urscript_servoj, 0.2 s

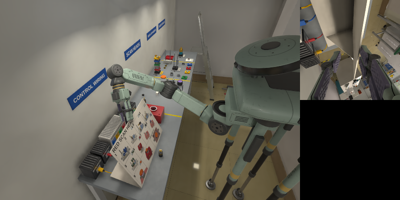R joints 24 103 -60 63 130 -111 -20, 714 195 1114, -37 50 -78, -90 1 43, 40. Torso joints 603. Base. Camera 376 703 1672, 29 -74 -61, -95 -32 -5
servoj([0.4105, 1.7896, -1.0523, 1.1080, 2.2720, -1.9330, -0.3574])
rq_move(170)
set_torso([0.603])
set_base([0.000, 0.000, 0.0000])

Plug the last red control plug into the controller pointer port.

servoj([0.4479, 1.8726, -1.0314, 1.0639, 2.2517, -1.9498, -0.4027])
rq_move(106)
set_base([0.000, 0.000, 0.0001])
